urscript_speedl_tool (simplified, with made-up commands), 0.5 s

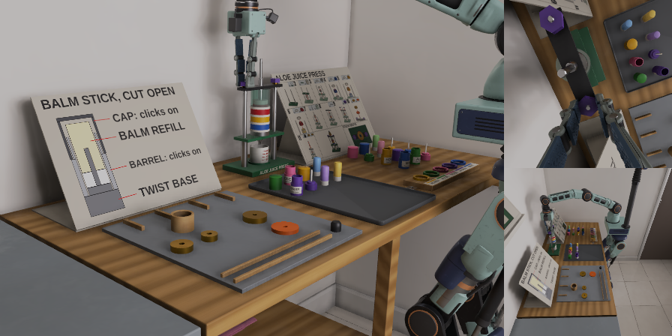R -16 173 1591, -1 100 -1, 66 0 -75, 27. Base. Camera 441, 0 26 97, 100 -1 0

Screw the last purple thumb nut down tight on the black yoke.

speedl(in_tool([0.001, 0.000, 0.000, 0.00, 0.00, 0.10]), a=5)
rq_move(176)
set_base([0.000, 0.000, 0.000])
